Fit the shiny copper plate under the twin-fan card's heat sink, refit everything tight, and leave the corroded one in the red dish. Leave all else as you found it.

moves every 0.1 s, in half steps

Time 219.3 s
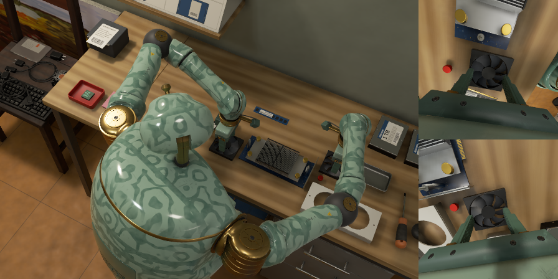C556 R617848459500600500547500588066e595792390 L525847481500600500454500411066e467767517

R498500500500500500539 L500500500
hold
R500500498 L498500498
R500510500 L498510498
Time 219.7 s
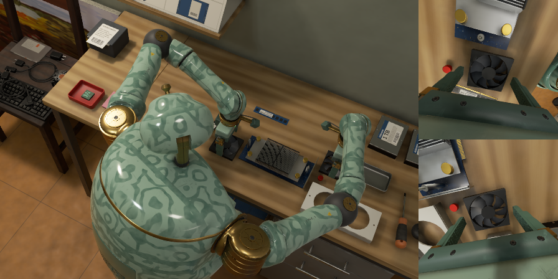C556 R617848459500600500547500588105e595792390 L525847481500600500454500411105e467767517

R498520500 L500522498
R498524500 L500524500
R500522500 L498520500
L498510498
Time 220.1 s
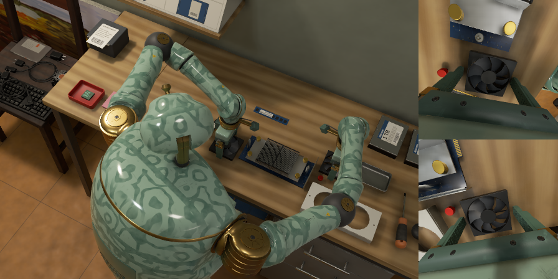C556 R617853460500600500547500588105e594794391 L525852481499600500454500411105e468770517

hold
R498498498
L500500500
hold
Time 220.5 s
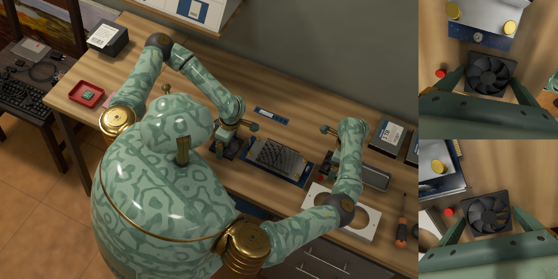C556 R617853459500600500547500588105e594794391 L525852481500600500454500411105e468771517

R500500500500500500475
hold
hold
hold
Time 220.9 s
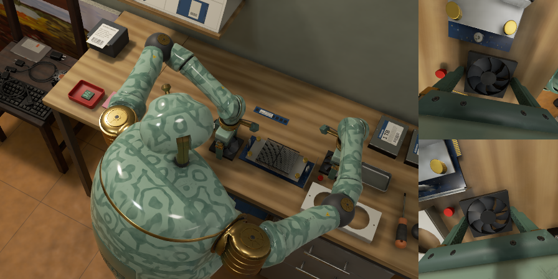C556 R617854459500600500547500588091e594794391 L525852481500600500454500411105e468771517

R500494500
R500474500
R498450498
R498436498
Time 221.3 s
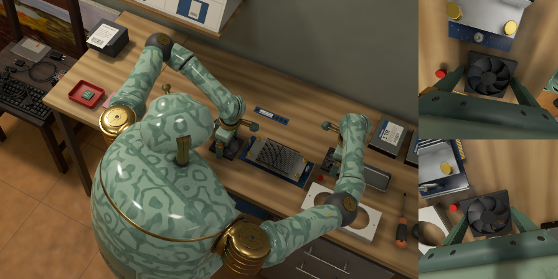C556 R617847459500600500547500588091e595792390 L525852481500600500454500411105e468771517

R496432498
R480434499
R460438499
R430462500
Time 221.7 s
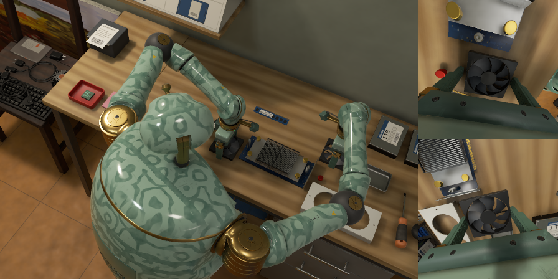C556 R611833459501600501548499588091e598786388 L525852481500600500454500411105e468771517

R404484499500502500500
R394498498
R392502498
R392510498
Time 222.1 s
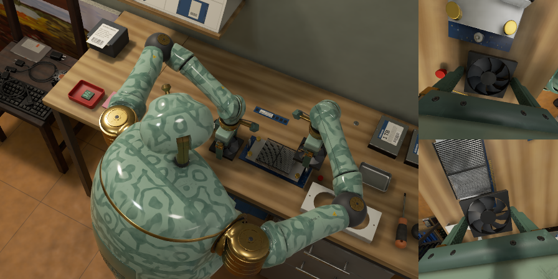C556 R589833459501600501548499588091e599785387 L525852481499600500454500411105e468771517

R402520499498502502500
R436534500
R468544501500500502500
R488532500
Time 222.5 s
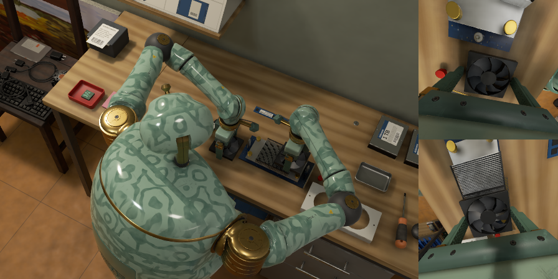C556 R577840459500600500549500587091e597788389 L525853481500600500454500411105e468771517

hold
hold
hold
R500504500504500498500
R502510502508500494500
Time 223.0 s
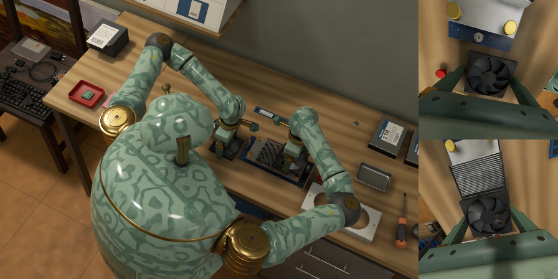C556 R577841459501600501549499587091e597790388 L525852481500600500454500411105e468771517

R500510500508500496500
R500508498504500498500
R498506496
R496502496
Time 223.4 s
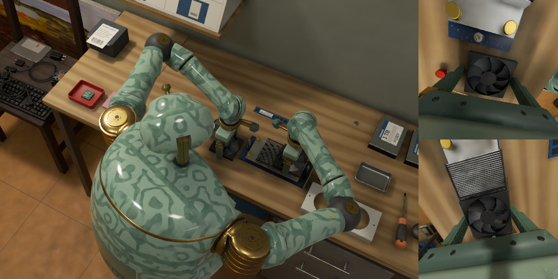C556 R577843459503600505549495587091e597792387 L525852481500600500454500411105e468771517

R498502498496500502500
R498504498492500506500
R498508498492500504500
R500512500496500502500
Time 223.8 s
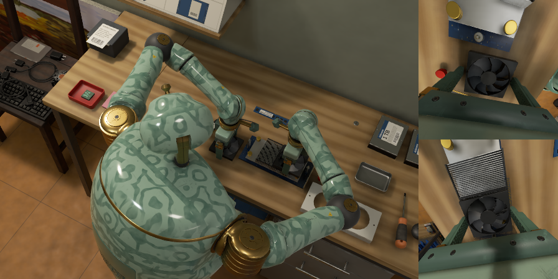C556 R577844459500600501549499587091e596792388 L525852481500600500454500411105e468771517

R500516500
R500522500
R500526500 L502500500500502500500
R500530500
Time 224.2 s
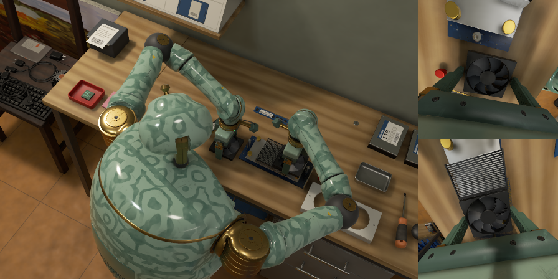C556 R577844459500600500549500587091e596792389 L524852481500600500454500411105e468771517

R500532500 L502500502
R500528498
R500520498
R500508500
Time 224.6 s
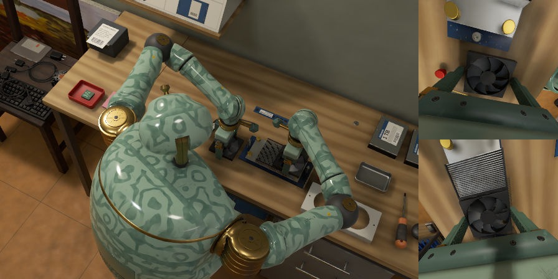C556 R577844459500600500549500587091e596792389 L524852481500600500453500412105e468771517

R500502500
R500496500
hold
R500494500
hold
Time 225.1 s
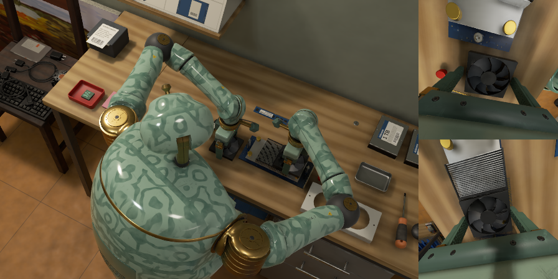C556 R577844459500600500549500587091e596792389 L525852481500600500453500412105e468771517

hold
R498498498
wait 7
R498498498500500500519 L498498498500500500475
hold
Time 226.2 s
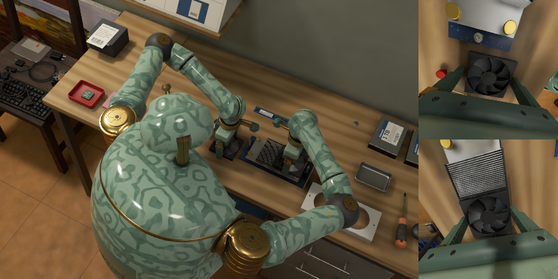C556 R577844459500600500549500587108e596792389 L525852481500600500453500412105e468771517

hold
R500500500 L500500500
R500494500 L500494500
R502468496 L500476500
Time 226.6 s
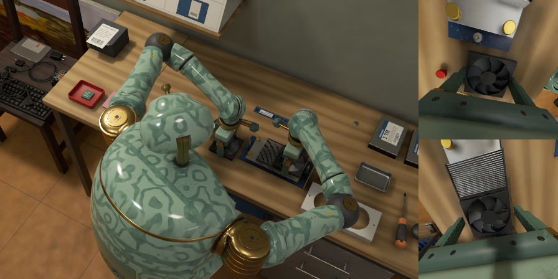C556 R577844459500600500549500587110e596791389 L525852481500600500453500412091e468771517

R510446486 L500454500
R529450461 L498442498
R550468438 L500438498
R563486422 L510438496
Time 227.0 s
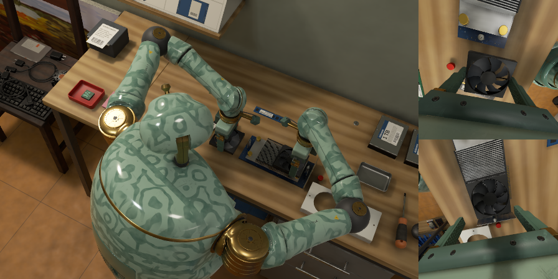C556 R584834451500600500549500587110e601785381 L525841481500600500453500412091e466763517

R569496414 L524440493
R571500414 L551460484
R571500414500498500500 L577478477
R571500414 L591494471
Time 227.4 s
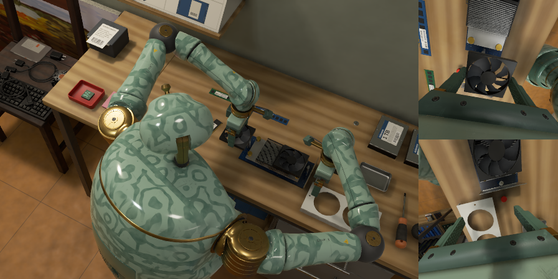C556 R599834433500600501548499588110e606785361 L535831478499600500453499412091e475758513

R569504416 L593502471502502498500
R559524426 L587512473
R548542440 L575524477
R529554465 L547538486
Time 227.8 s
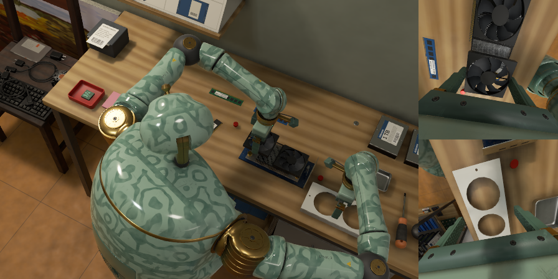C556 R613839417499600501548500588110e605787345 L554834473499600500453500412091e492761503

R508552490 L520540495
R498530500498498498500 L504526500
R498508500
R498500500500500500500
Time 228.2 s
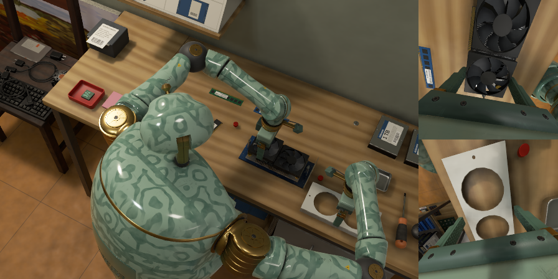C556 R614846416500600500547500588110e604790344 L557840472500600500453500412091e495765502

L498500500
R500498500
hold
hold
hold
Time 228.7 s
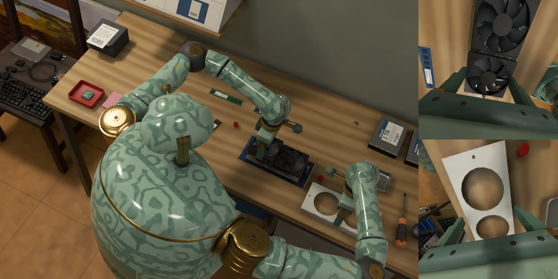C556 R614846416500600500547500588110e604790344 L557840472500600500453500412091e495766502

R496502498506500496500 L496504498494500502500
R496504498510500492500 L494510498490500504500
R498506498510500494500 L496510498492500504500
R498508500508500496500 L498508498
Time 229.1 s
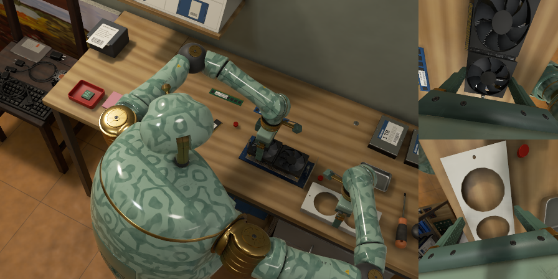C556 R614847416503600506547494588110e603791340 L556842472498600495453495412091e494768503

R500508502 L500504500
R502506504498500500500 L502502504
R502506504494500504500 L500504504504500498500
R500508502492500506500 L500506502508500496500
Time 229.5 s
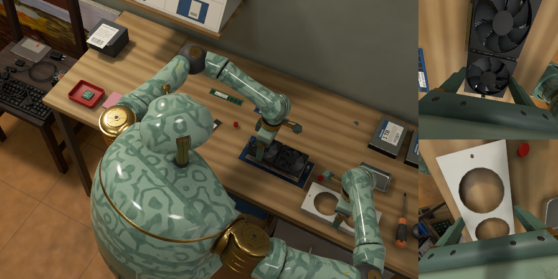C556 R614849416503600505547494588110e603792341 L557842472498600496453496412091e494768503

R498512500492500506500 L500510502508500496500
R498512498492500504500 L498514500
R500508498 L498520500
L498526500
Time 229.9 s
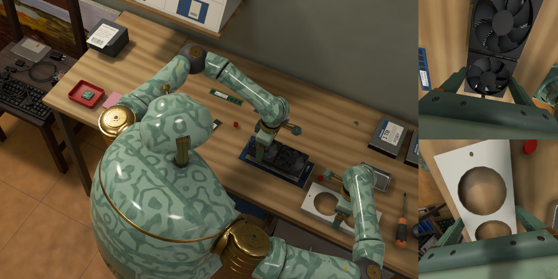C556 R614851416500600500547500588110e604793344 L557843472500600500453500412091e495768502

L498530500
L498532502
L498534502
L498532502
L498522502
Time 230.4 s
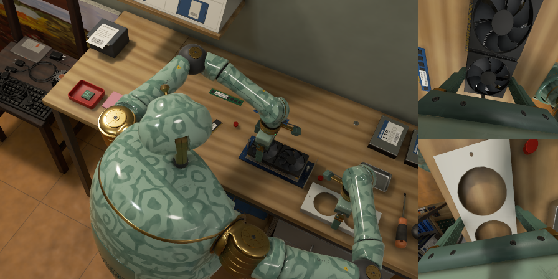C556 R614851416500600500547500588110e604793344 L557843472500600500453500412091e495768502

L498512502
L498504502
L498500502
L498498500
